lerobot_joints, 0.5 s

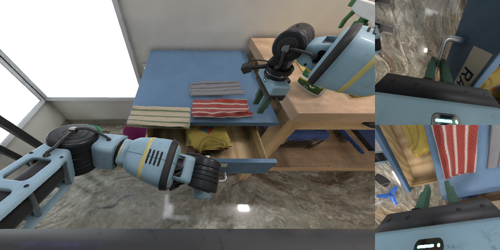R joints 120 42 -88 88 -90 92 -44, 576 -250 209, 0 1 -100, 100 0 0, 35. L joints 96 7 -101 107 49 -89 15, 377 -41 23, 24 0 -97, 97 1 24, 12. Torso joints 356. Base. Head 0 52. Camera 207 0 570, 62 0 -79, 0 -100 0
{"right_j1.pos": 120.2, "right_j2.pos": 41.8, "right_j3.pos": -87.6, "right_j4.pos": 87.9, "right_j5.pos": -90.2, "right_j6.pos": 91.9, "right_j7.pos": -44.2, "right_grip.pos": 32, "left_j1.pos": 96.2, "left_j2.pos": 6.8, "left_j3.pos": -100.5, "left_j4.pos": 107.3, "left_j5.pos": 49.3, "left_j6.pos": -88.6, "left_j7.pos": 15.0, "left_grip.pos": 11, "t1.pos": 355.6, "forward.pos": 0.0, "left.pos": 0.0, "turn_left.pos": 0.0, "pan.pos": 0.0, "tilt.pos": 51.9}

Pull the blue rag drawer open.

{"right_j1.pos": 120.2, "right_j2.pos": 41.8, "right_j3.pos": -87.6, "right_j4.pos": 88.0, "right_j5.pos": -90.2, "right_j6.pos": 91.9, "right_j7.pos": -44.2, "right_grip.pos": 32, "left_j1.pos": 92.9, "left_j2.pos": 4.6, "left_j3.pos": -102.7, "left_j4.pos": 114.9, "left_j5.pos": 46.3, "left_j6.pos": -94.5, "left_j7.pos": 23.5, "left_grip.pos": 0, "t1.pos": 355.6, "forward.pos": 0.3, "left.pos": 0.2, "turn_left.pos": 0.0, "pan.pos": 0.0, "tilt.pos": 51.9}
